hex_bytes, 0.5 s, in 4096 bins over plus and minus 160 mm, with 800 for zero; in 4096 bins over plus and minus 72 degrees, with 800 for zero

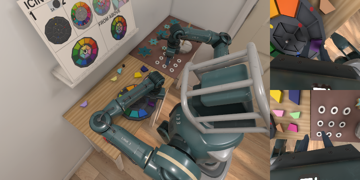R 218 722 684, -1 100 0, 34 0 94, 43. L 108 786 432, 0 100 1, 99 0 -14, 32. Base. Camera 819, 2 84 54, 100 -2 0

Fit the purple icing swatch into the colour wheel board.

8008008008008008009B27FD80480E80080080091C800800800
